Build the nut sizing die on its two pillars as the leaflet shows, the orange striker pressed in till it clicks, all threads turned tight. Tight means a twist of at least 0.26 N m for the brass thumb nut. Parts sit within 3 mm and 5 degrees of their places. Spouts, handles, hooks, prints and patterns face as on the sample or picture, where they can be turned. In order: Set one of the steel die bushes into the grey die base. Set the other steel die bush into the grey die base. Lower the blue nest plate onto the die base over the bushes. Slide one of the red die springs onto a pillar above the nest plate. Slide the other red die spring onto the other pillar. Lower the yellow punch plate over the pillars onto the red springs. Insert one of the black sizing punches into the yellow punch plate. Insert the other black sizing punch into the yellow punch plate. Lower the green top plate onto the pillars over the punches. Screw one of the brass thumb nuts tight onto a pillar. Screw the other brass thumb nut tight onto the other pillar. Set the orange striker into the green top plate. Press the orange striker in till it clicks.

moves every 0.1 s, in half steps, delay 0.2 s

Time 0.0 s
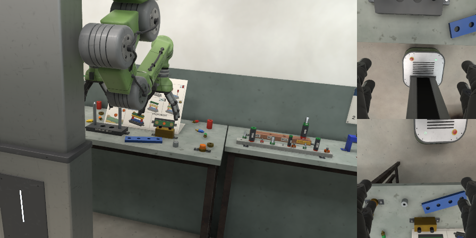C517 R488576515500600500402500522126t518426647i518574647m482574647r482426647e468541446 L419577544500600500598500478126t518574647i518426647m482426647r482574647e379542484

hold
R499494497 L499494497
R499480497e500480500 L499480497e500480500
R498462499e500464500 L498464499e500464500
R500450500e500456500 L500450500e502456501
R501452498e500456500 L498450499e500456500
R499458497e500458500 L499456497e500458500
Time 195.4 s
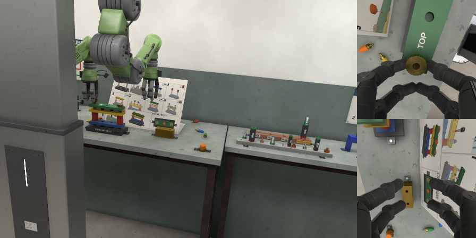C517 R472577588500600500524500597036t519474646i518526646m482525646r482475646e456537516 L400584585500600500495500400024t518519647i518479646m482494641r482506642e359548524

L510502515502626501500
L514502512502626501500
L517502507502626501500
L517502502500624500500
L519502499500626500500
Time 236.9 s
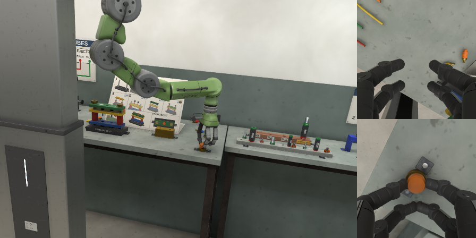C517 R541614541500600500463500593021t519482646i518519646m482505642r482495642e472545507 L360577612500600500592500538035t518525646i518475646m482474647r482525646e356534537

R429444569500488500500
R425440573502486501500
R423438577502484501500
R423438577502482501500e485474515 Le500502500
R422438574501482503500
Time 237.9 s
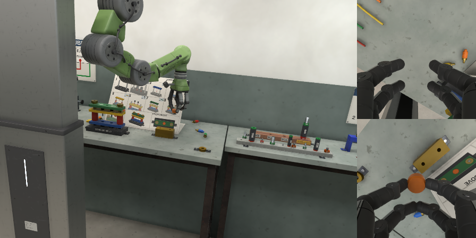C517 R505585575501600499439501579021t519482646i518519646m482505642r482495642e463536512 L360577612500600500592500538035t518525646i518475646m482474647r482525646e356534537

R390462541501478503500
R387470533501478503500
R381478523502480501500
R379482515500480500500
R376490507499482502500
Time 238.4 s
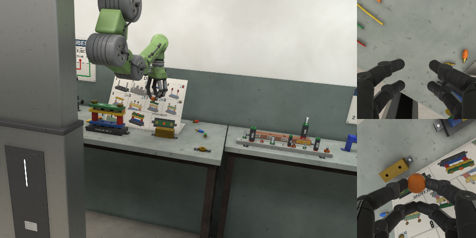C517 R477575587500600500425500567021t519482646i518519646m482505642r482495642e457533515 L359577612500600500592500538035t518525646i518475646m482474647r482525646e356534537

R377496501501482503500
R376504495501484503500
R378508494501486503500
R383516495499488502500e477510508
R395524497499490502500e478512511
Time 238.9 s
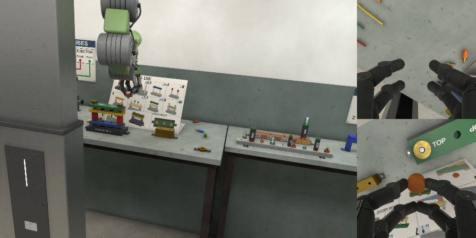C517 R445574588501600500416500554021t519482646i518519646m482505642r482495642e451533515 L359577612500600500592500538035t518525646i518475646m482474647r482525646e356534537

R425532496501494503500e484518509 Le501494498
R456532497
R483520498
R496508498
hold
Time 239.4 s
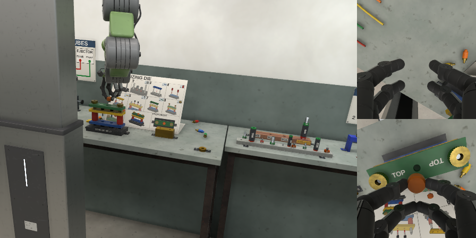C517 R424581588500600500413500549021t519482646i518519646m482505642r482495642e446537516 L359577612500600500592500538035t518525646i518475646m482474647r482525646e356533537

hold
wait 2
R503498499
R504498497
hold
hold
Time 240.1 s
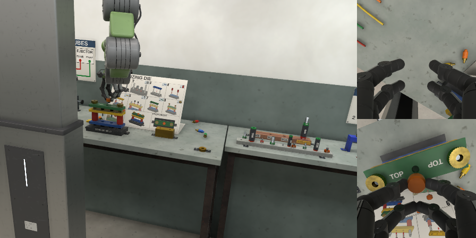C517 R424582588500600500413500549021t519482646i518519646m482505642r482495642e446538516 L359577612500600500592500538035t518525646i518475646m482474647r482525646e356533537

R501500498
hold
R498500492
R491504479
R488508476
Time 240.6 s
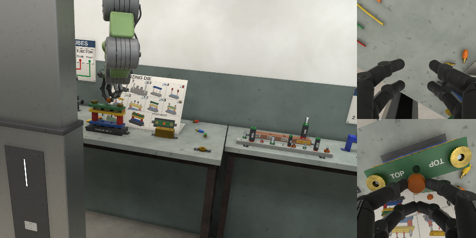C517 R425582588500600500413500549021t519482646i518519646m482505642r482495642e446538516 L359577612500600500592500538035t518525646i518475646m482474647r482525646e356533537

R491512484
R497512494
R499514497
R501510498
R501504498
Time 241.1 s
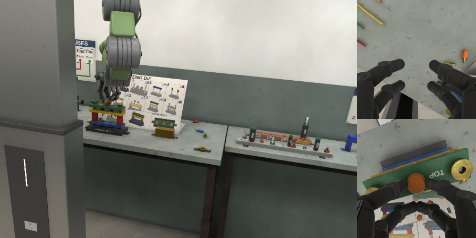C517 R423585585500600500413500549021t519482646i518519646m482505642r482495642e446540513 L359577611500600500592500538035t518525646i518475646m482474647r482525646e356533537

hold
hold
Rt500513495i500481493m500489495r500510495
Rt500499500i500499500m500499500r500501500
Ri500501500m500501500r500499500
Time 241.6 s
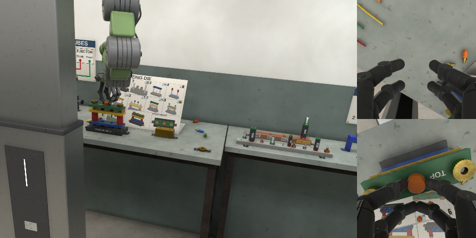C517 R423586585500600500413500549021t519482646i518519646m482505642r482495642e446541513 L359577612500600500592500538035t518525646i518475646m482474647r482525646e356533537

Rt500499500i500501500m500501500r500499500
Rt500499500i500501500m500502500r500498500
Rt500498500i500502500m500502500r500498500
R499492497t500494500i500505500m500511502r500489502
R499482497m500513503r500487503
R499476497t500498500i500502500m500513503r500487503
R501476498m500509502r500492502
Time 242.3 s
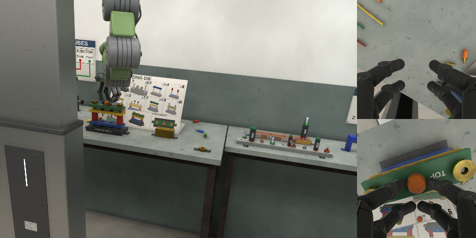C517 R423585585500600500413500549029t519478646i518523647m482510643r482490643e446540513 L359577612500600500592500538035t518525646i518475646m482474647r482525646e356533537

R501484498r500495501
Ri500499500m500503501r500497501
hold
hold
Rt500505500i500495500m500495500r500504500
